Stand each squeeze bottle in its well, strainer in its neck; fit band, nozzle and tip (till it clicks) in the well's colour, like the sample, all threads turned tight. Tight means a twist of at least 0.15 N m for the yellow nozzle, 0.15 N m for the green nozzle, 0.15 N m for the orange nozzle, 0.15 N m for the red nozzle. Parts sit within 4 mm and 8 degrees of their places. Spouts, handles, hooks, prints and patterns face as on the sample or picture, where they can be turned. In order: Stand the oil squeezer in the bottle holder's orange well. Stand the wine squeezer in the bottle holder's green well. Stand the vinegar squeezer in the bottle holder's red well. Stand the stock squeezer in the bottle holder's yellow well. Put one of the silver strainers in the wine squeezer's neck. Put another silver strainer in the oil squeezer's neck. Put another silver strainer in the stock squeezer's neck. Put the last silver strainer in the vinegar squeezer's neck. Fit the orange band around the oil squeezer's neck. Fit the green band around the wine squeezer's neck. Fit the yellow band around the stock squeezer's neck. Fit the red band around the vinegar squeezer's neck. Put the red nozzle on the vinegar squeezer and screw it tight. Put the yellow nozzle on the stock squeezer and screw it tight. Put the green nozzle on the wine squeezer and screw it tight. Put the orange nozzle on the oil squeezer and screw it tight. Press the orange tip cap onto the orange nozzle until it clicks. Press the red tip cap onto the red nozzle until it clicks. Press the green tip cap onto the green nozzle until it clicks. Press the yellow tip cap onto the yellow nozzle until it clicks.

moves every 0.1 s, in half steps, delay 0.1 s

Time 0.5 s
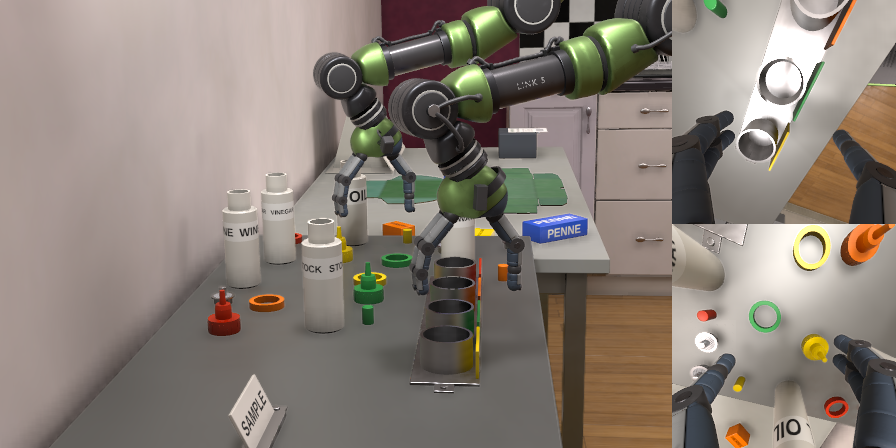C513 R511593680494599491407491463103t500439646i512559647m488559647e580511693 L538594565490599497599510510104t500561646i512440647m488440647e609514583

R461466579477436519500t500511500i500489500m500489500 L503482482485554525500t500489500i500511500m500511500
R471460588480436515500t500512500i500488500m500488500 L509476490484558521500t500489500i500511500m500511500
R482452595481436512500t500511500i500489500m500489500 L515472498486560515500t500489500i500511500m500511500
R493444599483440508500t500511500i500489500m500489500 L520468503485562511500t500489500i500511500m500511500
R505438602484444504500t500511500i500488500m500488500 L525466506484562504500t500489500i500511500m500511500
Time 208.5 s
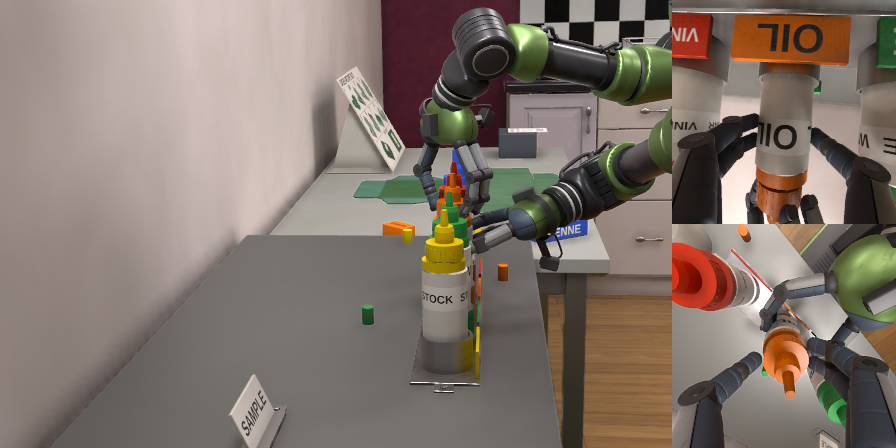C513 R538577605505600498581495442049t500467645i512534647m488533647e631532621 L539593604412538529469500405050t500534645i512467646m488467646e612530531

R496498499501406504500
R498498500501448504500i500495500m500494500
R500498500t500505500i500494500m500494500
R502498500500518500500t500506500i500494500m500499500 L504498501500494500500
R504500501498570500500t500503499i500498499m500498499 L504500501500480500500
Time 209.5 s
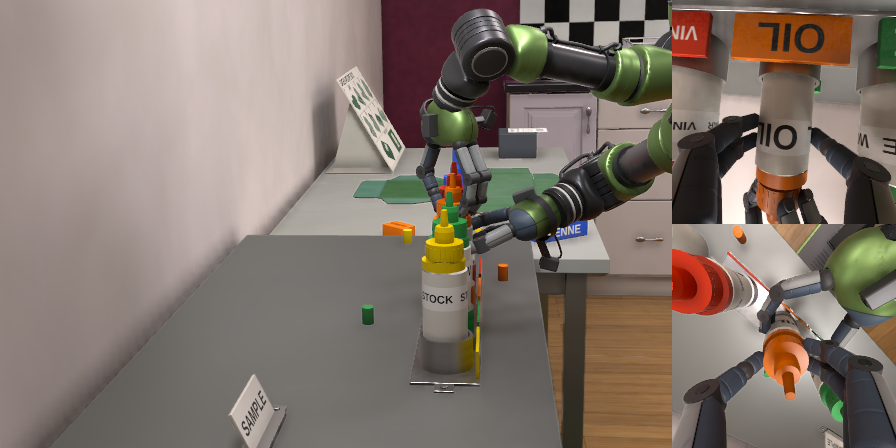C513 R538577605503600496554495416038t500473645i512527646m488528647e629532620 L539593604409537519479500402050t500534645i512467646m488467646e611529536

R502496500504596501500t500499500i500500501m500500501 L503498503500474500500
R500496498502526500500t500498500i500502500m500502500 L504498499500494500500
R501498496500450500500t500497500i500503500m500503500 L503500495500516500500
R501498496500392500500t500496500i500503499m500504499 L502500490500532500500
R501498496500358500500t500496500i500503500 L501498490500542500500
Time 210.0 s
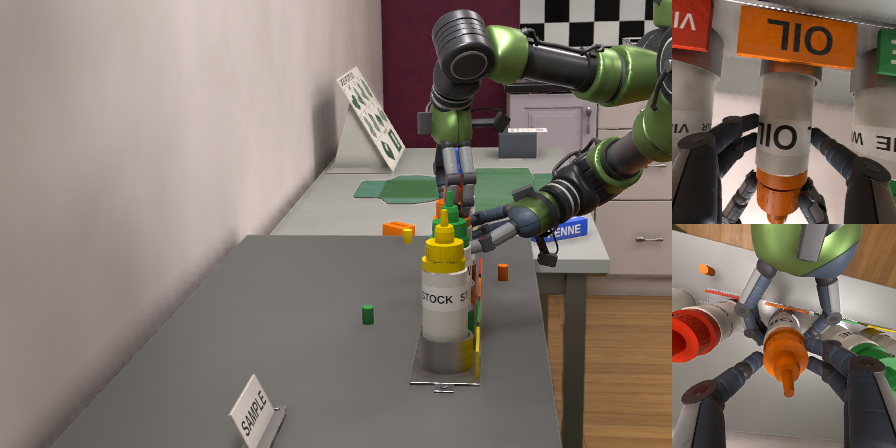C513 R538577605501600496531496405045t500469645i512531647m488531647e624532618 L539593604408537513486500401050t500534645i512467646m488467646e609526543

R500498498502344500500 L499498489500546500500
R499498498501340502500t500498500i500502500m500501500 L498498491500548500500
R497498497501362502500t500504500i500495500m500495500 L498498493500540500500
R496498499501404504500i500495500m500495500 L501498496500528502500
R498498500501448504500i500495500
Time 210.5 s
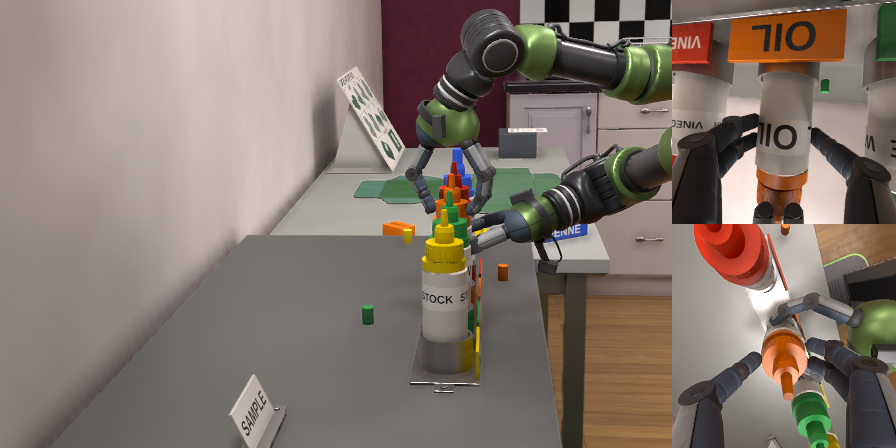C513 R537577604504600499596496471043t500469645i512530647m488530646e635532622 L539593604415538537460500408050t500534645i512467646m488467646e613531525

Rt500504500i500495500m500495500 L502498499
R502498500500518502500t500504500i500499500m500501500 L502498499502494500500
R504500501500570500500t500501500i500498500m500499500 L504500501502478500500
R504500501500616500500t500506499i500494499m500495499 L505500503502466500500
R502500500500646500500t500511497i500490498m500489498 L505498505500458500500
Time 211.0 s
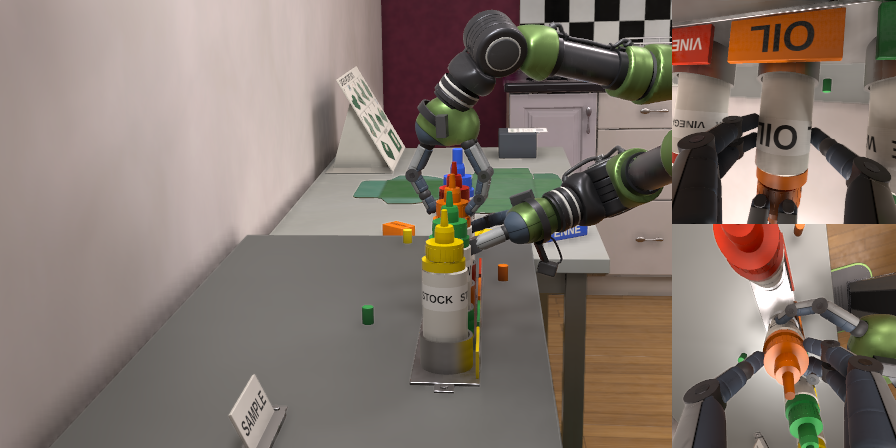C513 R538577605504600498589496454040t500472645i512528647m488529647e633532621 L539593604413537533465500406050t500534645i512467646m488467646e612530529

R501500502501658502500t500513496i500490497m500488497 L504498507500454500500
R501498502501662502500t500514496i500489497m500488497 L502498507500452500500
R501498502502638500500t500506499i500495499m500494499 L503498505500460500500
R502498500502596500500t500499500i500500501m500501500 L503498503500474500500
R500498498502528499500t500498500i500502500m500502500 L505498497500494500500
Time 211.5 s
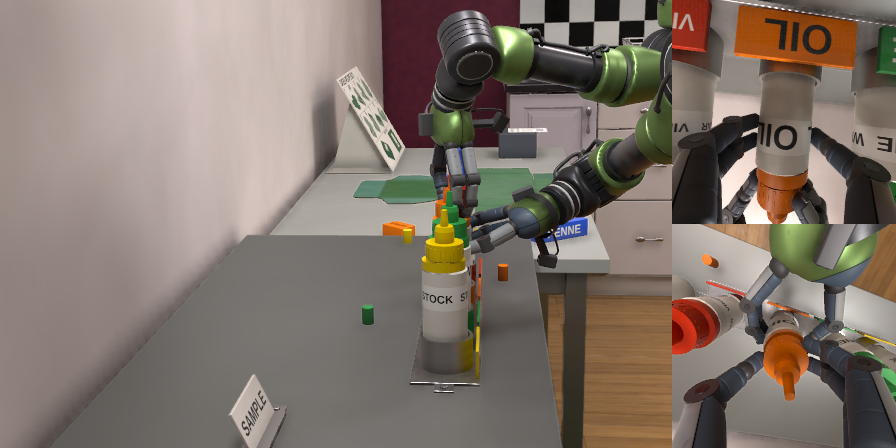C513 R538577605500600496513496401039t500472645i512528647m488529647e621531617 L539593605407537508492500400050t500534645i512467646m488468646e608525547

R501498496502452499500t500497500i500503500m500503500 L503498495500516500500
R501498496500392498500t500496500i500504500m500503500 L502498490500532498500
R501498496500356500500t500495500i500504500m500503500 L502498490500542500500
R501498496500342502500 L501498490500546500500
R499498498500338502500 L498498491500548502500
